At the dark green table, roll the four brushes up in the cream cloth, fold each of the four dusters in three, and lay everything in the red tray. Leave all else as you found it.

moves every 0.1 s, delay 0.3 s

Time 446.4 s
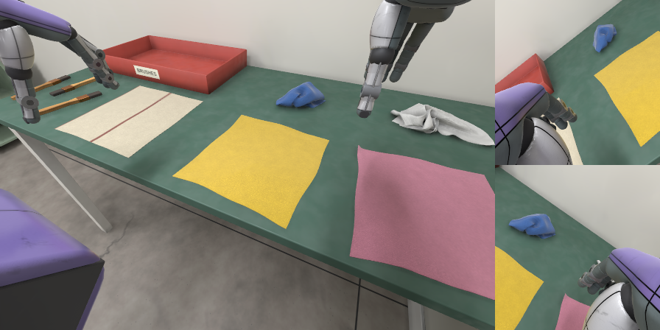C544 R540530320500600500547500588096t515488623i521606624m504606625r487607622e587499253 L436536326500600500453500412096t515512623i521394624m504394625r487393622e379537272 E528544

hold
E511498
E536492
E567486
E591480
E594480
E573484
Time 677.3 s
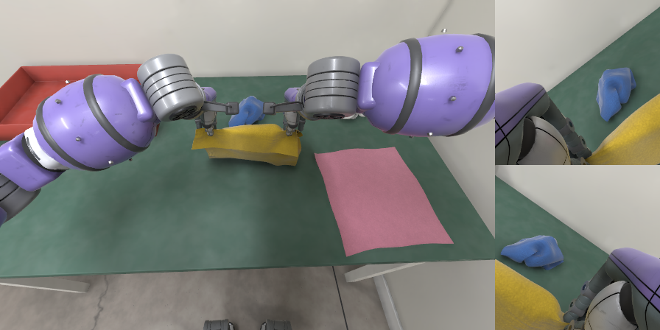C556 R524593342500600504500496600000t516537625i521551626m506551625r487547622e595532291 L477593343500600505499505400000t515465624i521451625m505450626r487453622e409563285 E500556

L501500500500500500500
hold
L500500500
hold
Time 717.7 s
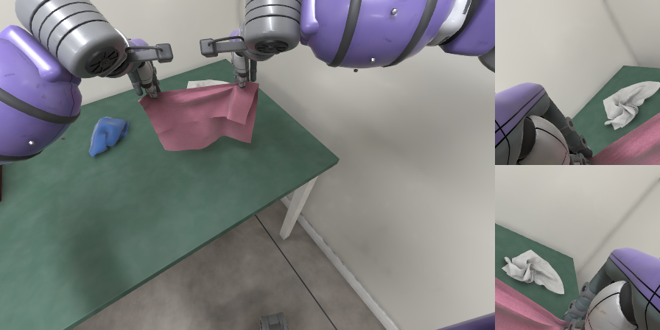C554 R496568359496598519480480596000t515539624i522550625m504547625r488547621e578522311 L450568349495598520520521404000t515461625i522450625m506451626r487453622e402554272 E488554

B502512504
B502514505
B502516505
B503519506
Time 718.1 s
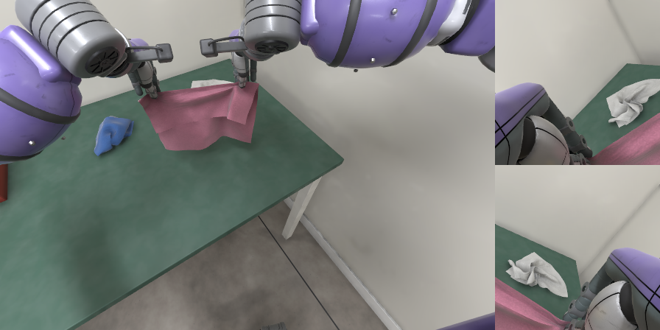C554 R496568359496598519480480596000t515539624i522550625m504547625r488547621e579522311 L450568349495598520520521404000t515461625i522450625m506451626r487453622e403554272 E488554

B503521507
B504523508
B504525508
B504527509
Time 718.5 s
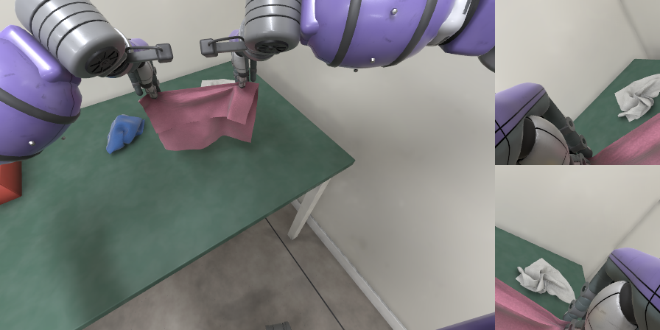C554 R496568359496598519480480596000t515539624i522550625m504547625r488547621e579522311 L450568349495598520520521404000t515461625i522450625m506451626r487453622e403554272 E488554

B504528510
B504530510
B505532510
B505533511
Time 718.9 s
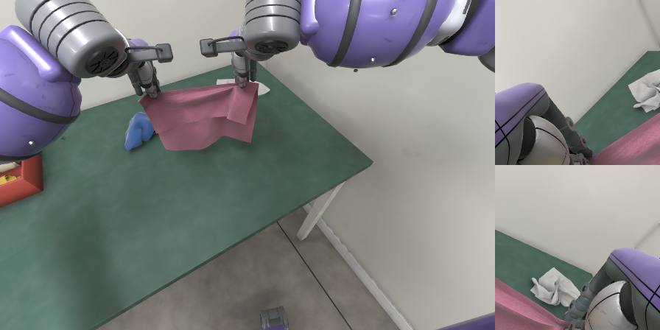C554 R496568359496598519480480596000t515539624i522550625m504547625r488547621e580522311 L450568349495598520520521404000t515461625i522450625m506451625r487453622e404554272 E488554

B505535512
B505536512
B506538513
B506539513
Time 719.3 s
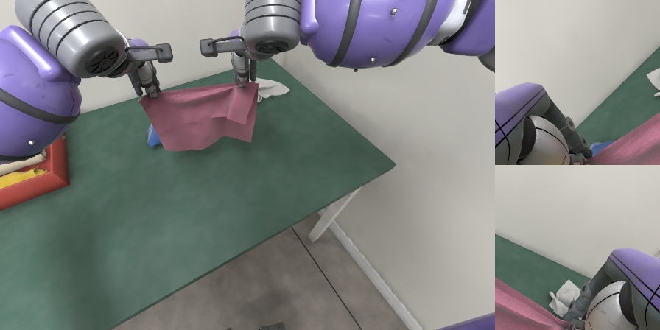C554 R496568359496598519480480596000t515539624i522550625m504547625r488547621e580522311 L450568349495598520520521404000t515461625i522450625m506451625r487453622e404554272 E488554

B506539513
B506541513
B506541514
B506542514
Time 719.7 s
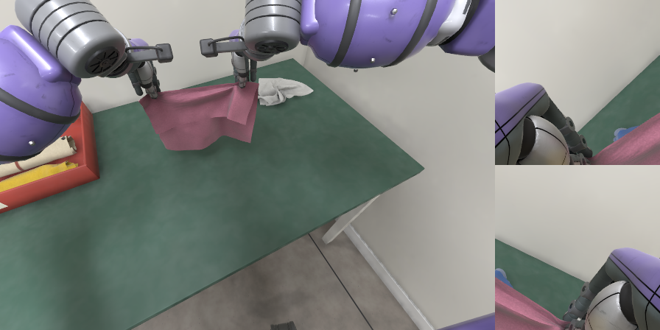C554 R496568359496598519480480596000t515539624i522550625m504547625r488547621e578522311 L450568349495598520520521404000t515461625i522450625m506451625r487453622e402554272 E488554

B506541514
B506541514
B506543514
B506543514
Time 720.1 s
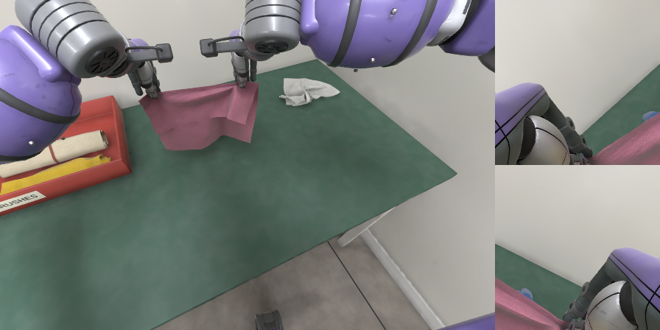C554 R496568359496598519480480596000t515539624i522550625m504547625r488547621e578522311 L450568349496598520520521404000t515461625i522450625m506451625r487453622e402554272 E488554

B506543514
B506542514
B506541514
B506540514
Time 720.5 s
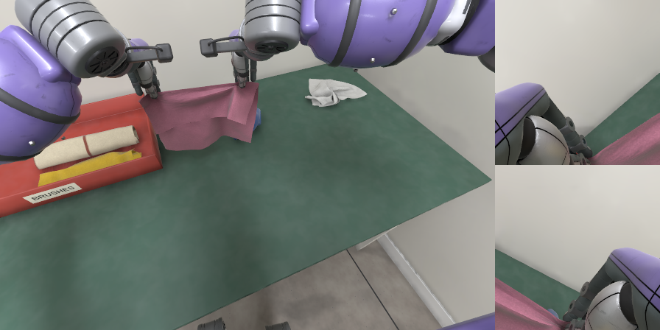C554 R496568359496598519480480596000t515539624i522550625m504547625r488547621e581522311 L450568349495598520520521404000t515461625i522450625m506451625r487453622e405554273 E488554

B506540513
B506539512
B506538512
B505537513
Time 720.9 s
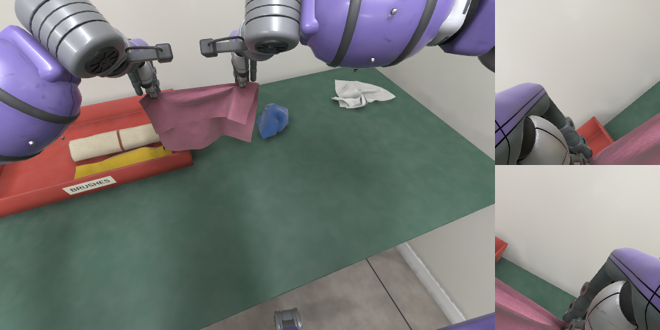C554 R496568359496598519480480596000t515539624i522550625m504547625r488547621e578522311 L450568349495598520520521404000t515461625i522450625m506451625r487453622e402554272 E488554

B505535512
B505535512
B505533511
B505532511
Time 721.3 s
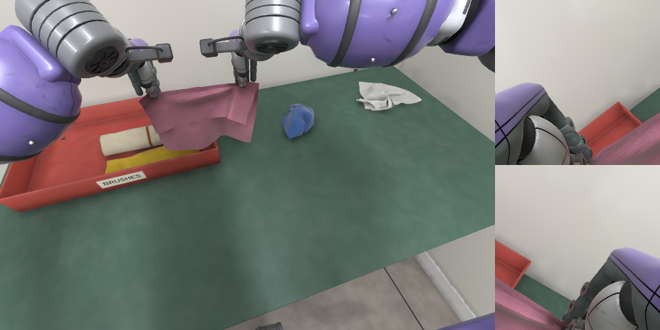C554 R496568359496598519480480596000t515539624i522550625m504547625r488547621e578522311 L450568349495598520520521404000t515461625i522450625m506451625r487453622e402554272 E488554

B504530510
B504529509
B504526508
B504524508
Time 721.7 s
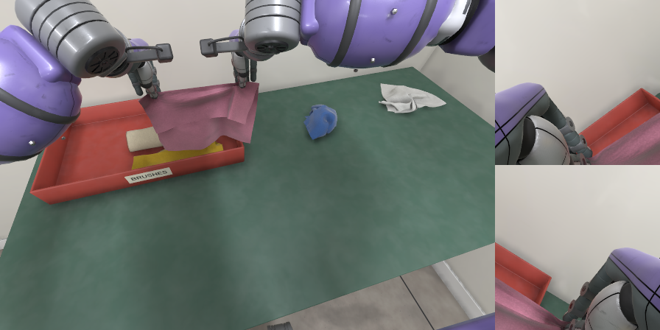C554 R496568359496598519480480596000t515539624i522550625m504547625r488547621e580522311 L450568349495598520520521404000t515461625i522450625m506451625r487453622e404554272 E488554

B504523508
B503521507
B503518506
B502515505
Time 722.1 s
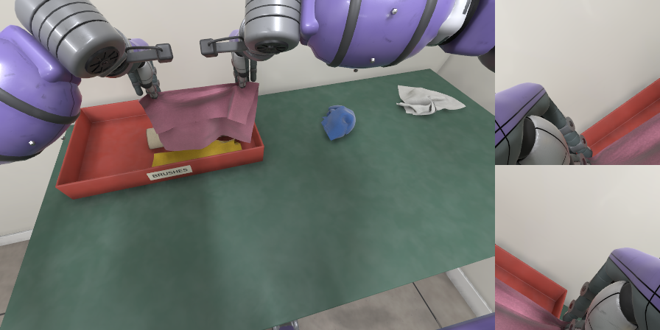C554 R496568359496598519480480596000t515539624i522550625m504547625r488547621e578522311 L450568349495598520520521404000t515460625i522450625m506451625r487453622e402554272 E488554

B502514505
B502511504
B502509503
B501507502
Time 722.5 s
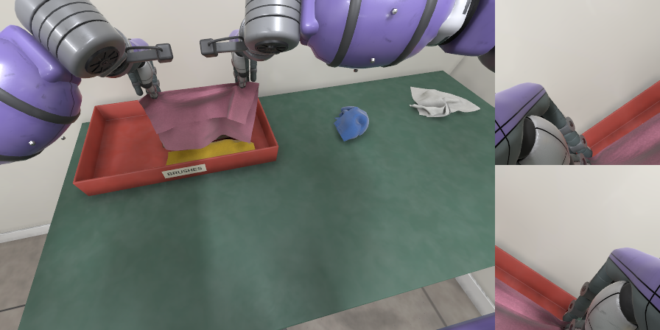C554 R496568359496598519480480596000t515539624i522550625m504547625r488547621e579522311 L450568349496598520520521404000t515460625i522450625m506451625r487453622e403554272 E488554

B500505501
hold
hold
hold
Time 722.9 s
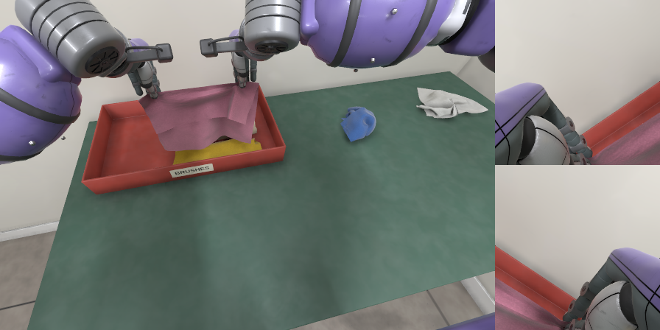C554 R496568359496598519480480596000t515539624i522550625m504547625r488547621e578522311 L450568349496598520520521404000t515460625i522450625m506451625r487453622e402554272 E488554

hold
hold
hold
hold
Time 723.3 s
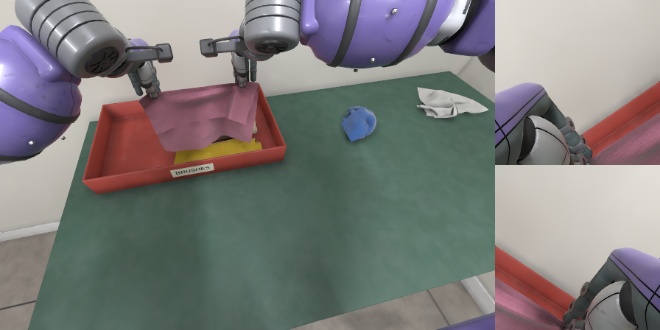C554 R496568359496598519480480596000t515539624i522550625m504547625r488547621e578522311 L450568349495598520520521404000t515460625i522450625m506451625r487453622e402554272 E488554

hold
R500500500 E509500
E528500
E547500
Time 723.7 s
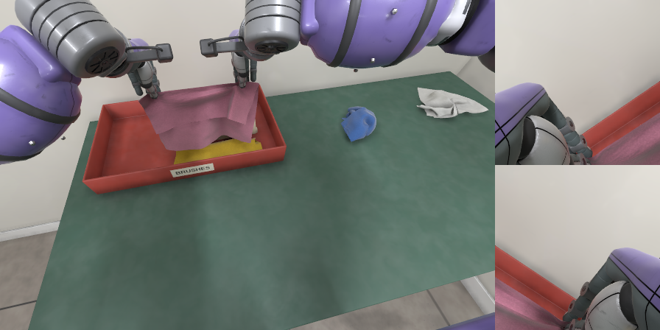C554 R496568359496598519480480596000t515539624i522550625m504547625r488547621e578522311 L450568349495598520520521404000t515460625i522450625m506451625r487453622e402554272 E488554

L500500500 E550500
E536500
hold
hold
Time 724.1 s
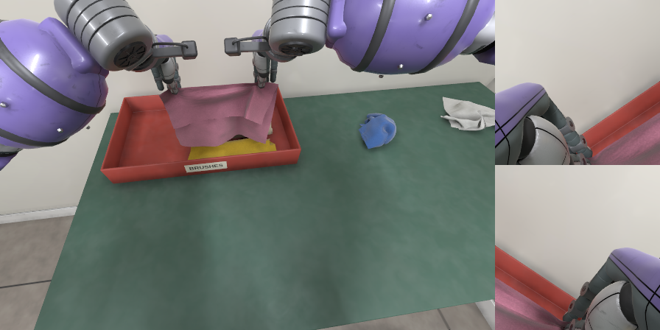C554 R514568358499598520494480598000t515539624i522550625m504547625r488547621e588522299 L467568355498598521506521402000t515460625i522450625m506451625r487453622e409554286 E496554

hold
hold
hold
hold
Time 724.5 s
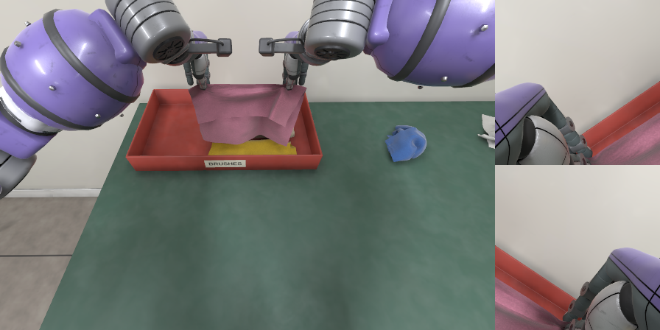C554 R522568357500598520500480598000t515539624i522550625m504547625r488547621e592522293 L475568357500598521500521402000t515460625i522450625m506451625r487453622e412554292 E500554

R501499504 L500500504
R502499509 L501499509
R502499514501500500500 L502499514501500500500
R503498517 L502499517
R503498518501500500500 L502499518501500500500
R503498518501500500500 L502499518
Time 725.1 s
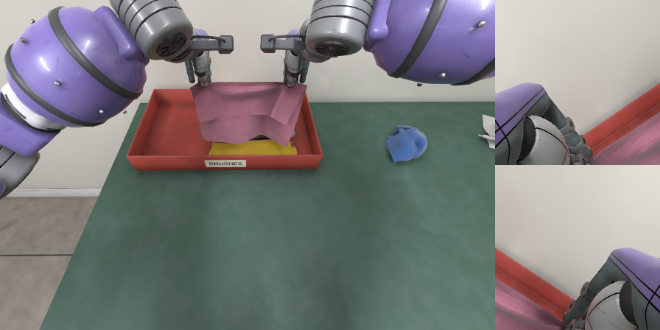C554 R523568359500598520501480598000t515539624i522550625m504547625r488547621e592522293 L476567359500598521500521402000t515460625i522450625m506451625r487453622e413554292 E500554

R503499518502500500500 L502499518501500500500
R503500518 L502499519
R502500518 L501500519502500500500
R502500518501500500500e493497504 L501500519
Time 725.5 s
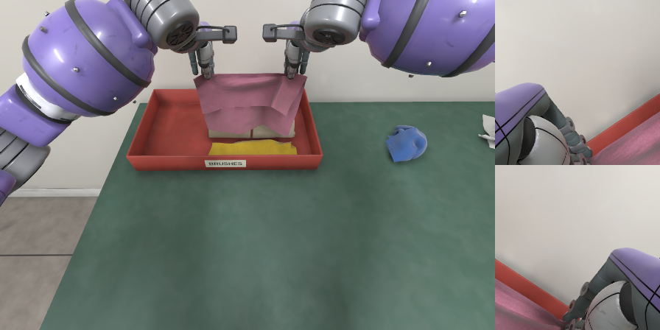C554 R524567367500598521501479598000t515539624i522549625m504547625r488547621e590523294 L477567367500598522500522402000t515460625i522450625m506451625r487453622e416553294 E500554

R502500519502500500500 L502500518
R503500519 L502500518
R503501518 L502501518501500500500
R502500519502500500500 L501501519502500500500
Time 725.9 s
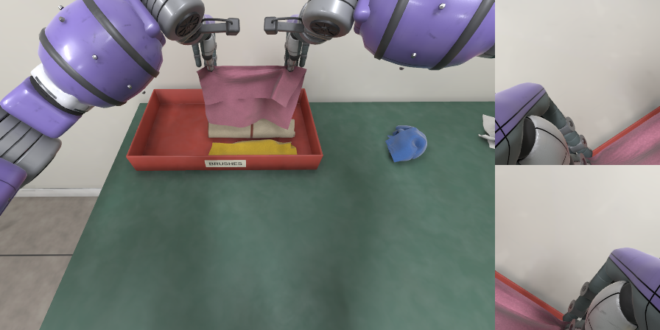C554 R525567374500597523501477597000t515539624i522549625m504547625r488547621e588523296 L478567375500597523499523403000t515461625i522450625m506451625r487453622e420552296 E500554

R501501518 L501502518
R501503518 L500502518502500500500
R501504518502500500500 L501503518
R502505518 L501505518e508496504
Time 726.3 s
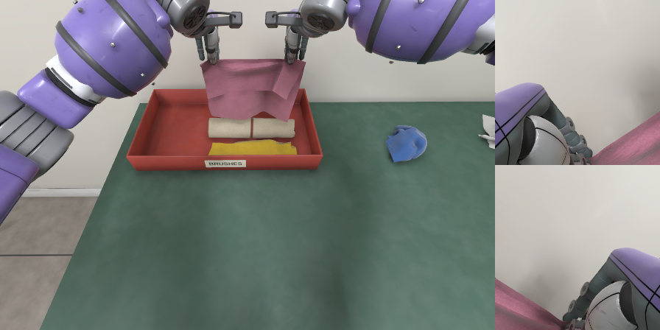C554 R526567382500597525500475597000t515539624i522549625m504547625r488547621e584523298 L479567382500597524499524403000t515461625i522450625m506451625r487453622e424551299 E500554

R502507516 L501507516502500500500e507497503
R501510513502500500500 L501509513
R501513505501499500500 L500513506
R501516498 L500517498499499500500
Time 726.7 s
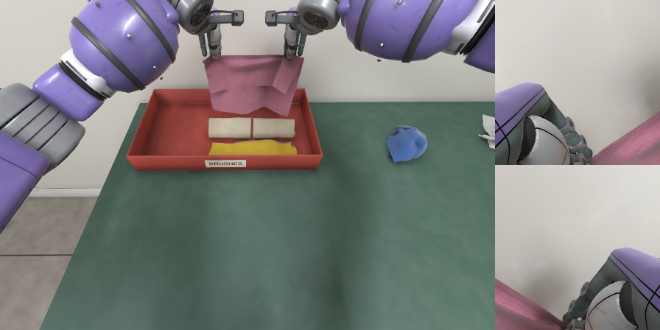C554 R526569390500597526501474597000t515539624i522549625m504547625r488547621e580525300 L479569390500597526499526403000t515461625i522450625m506451625r487453622e428550300 E500554

R501515492498500500500 L500516492
R501514488497500500500 L500514488498500500500
R500511485497500500500e507500497 L500512485497500500500
R500508485497500500500 L500508485496500500500
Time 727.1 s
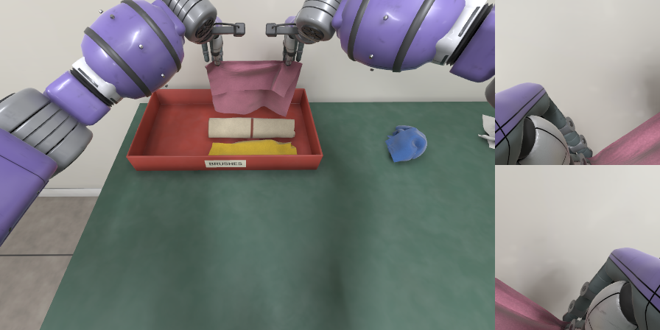C554 R526575392500596526500474596000t515539624i522549625m504547625r488547621e579528300 L479575392500597526500526403000t515461625i522450625m506451625r487453622e430551300 E500554

R500503491 L499504490
R501502496
R501501500499500500500
hold
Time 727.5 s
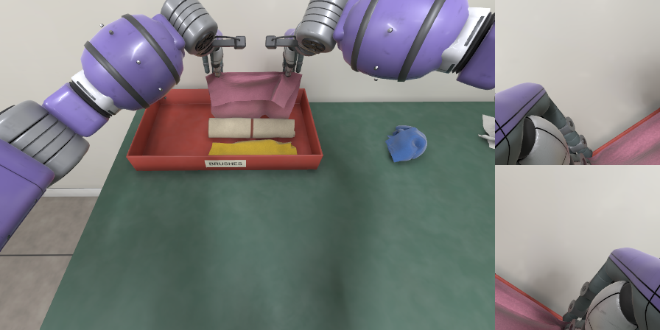C554 R526579386500597522500478597000t515539624i522549625m504547625r488547621e582529299 L479579385500598522500522402000t515460625i522450625m506451625r487453622e427555298 E500554

R500500500
hold
hold
R500502493499500500500 L500502493498500500500
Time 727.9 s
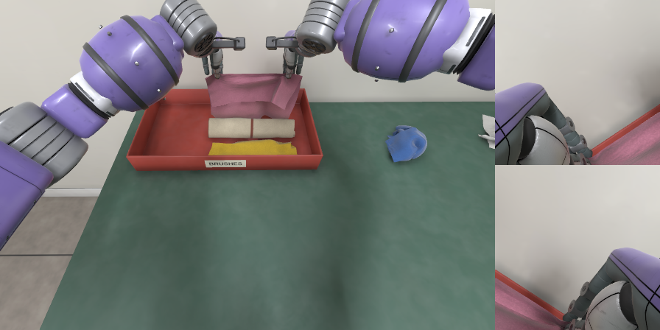C554 R527579385500598521500479598000t515539624i522549625m504547625r488547621e582529299 L479579385500598522500522402000t515460625i522450625m506451625r487453622e427555298 E500554

R500504486497500500500 L500504486497500500500
R500506482496500500500 L499506482496500500500
R500506483496500500500 L499506483496500500500
R500507483496500500500 L499507483496500500500
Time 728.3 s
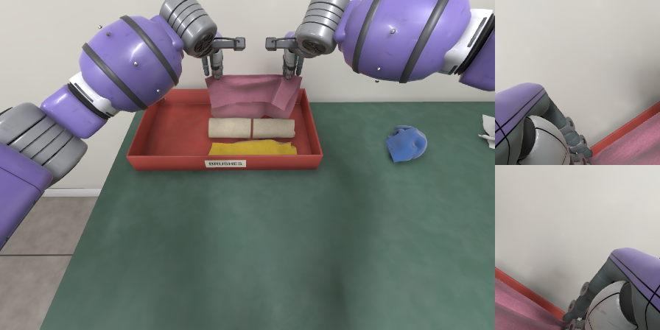C554 R526580382500598520500480598000t515539624i522549625m504547625r488547621e583529298 L479580382500598520500520402000t515460625i522450625m506451625r487453622e426556298 E500554

R500507483496500500500 L499507484496500500500
R499508483496500500500e505498497 L499507483496500500500e492501496
R500508484496500500500 L499508484496500500500
R500510486496500500500 L499511485496500500500
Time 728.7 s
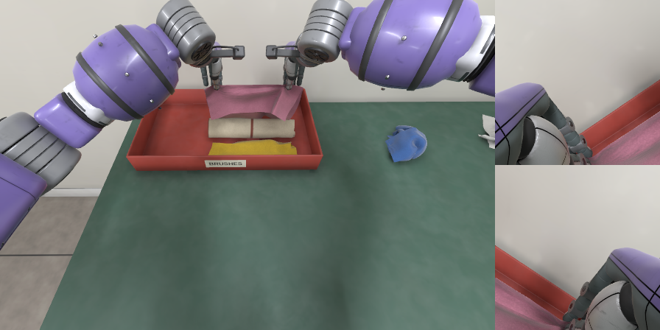C554 R526583375500599514500486599000t515539624i522550625m504547625r488547621e586530297 L479583375500599514500514401000t515460625i522450626m506451625r487453622e423558296 E500554

R500513487496500500500 L500513487496500500500
R500515489497500500500 L500514489497500500500
R500515490497500500500m502488493 L499515490497500500500
R500515490497500500500 L499516490497500500500
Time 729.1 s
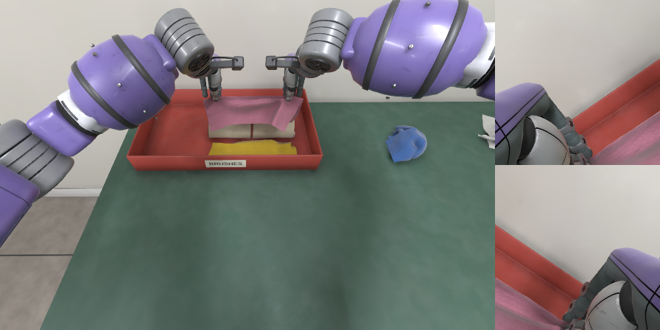C554 R526587369500600509500491600000t515539624i522550625m504547625r488547621e587530296 L479587369500600509500509400000t515460625i522450626m506451625r487453622e421559294 E500554

R500516490497500500500 L499516490497500500500
R500515490498500500500 L499515490497500500500
R500515490498500500500 L499515490
R500515490497500500500 L500516490498500500500
